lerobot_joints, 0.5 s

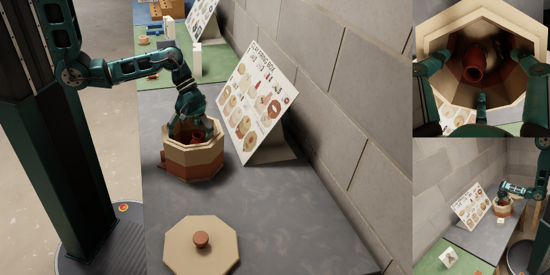R joints -31 -8 107 -32 -74 -126, 359 101 121, 0 -1 -100, -93 36 0, 117, tips 0 -67 153, 56 32 156, -59 34 155. Torso joints 835. Base. Camera 668 -616 725, -27 74 -62, 94 34 -1
{"j1.pos": -31.0, "j2.pos": -8.4, "j3.pos": 107.2, "j4.pos": -32.2, "j5.pos": -74.3, "j6.pos": -125.8, "grip.pos": 79, "thumb_x.pos": 0.0, "thumb_y.pos": -66.8, "thumb_z.pos": 153.2, "index_x.pos": 56.2, "index_y.pos": 32.5, "index_z.pos": 155.7, "middle_x.pos": -58.8, "middle_y.pos": 34.0, "middle_z.pos": 154.8, "t1.pos": 834.7, "forward.pos": 0.0, "left.pos": 0.0, "turn_left.pos": 0.0}

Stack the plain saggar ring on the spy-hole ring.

{"j1.pos": -31.0, "j2.pos": -8.4, "j3.pos": 107.5, "j4.pos": -32.1, "j5.pos": -74.7, "j6.pos": -126.1, "grip.pos": 66, "thumb_x.pos": 0.0, "thumb_y.pos": -54.7, "thumb_z.pos": 152.5, "index_x.pos": 52.3, "index_y.pos": 29.8, "index_z.pos": 153.4, "middle_x.pos": -50.7, "middle_y.pos": 29.5, "middle_z.pos": 154.0, "t1.pos": 834.9, "forward.pos": -0.1, "left.pos": 0.0, "turn_left.pos": 0.0}
